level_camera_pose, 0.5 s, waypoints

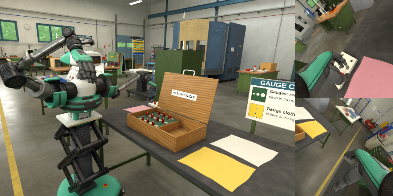R -276 133 854, 0 100 0, 75 0 -66, 96, tips 15 -12 123, 21 106 124, 4 106 125, -13 107 122, -28 104 102. L 67 412 1772, 0 100 -1, -99 0 -17, 26, tips 15 -26 124, 24 -67 125, 6 -68 126, -10 -41 66, -22 -39 60. Base. Camera 573, 1 25 97, 100 -3 0
R431533464500600500575500434096t500500500i500500500m500500500r500500500l500500500 L517603693500600499401500483026t500500500i500500500m500500500r500500500l500500500 B500500500

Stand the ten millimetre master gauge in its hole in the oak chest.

L524622717500600500409500459026t500501501i500501500
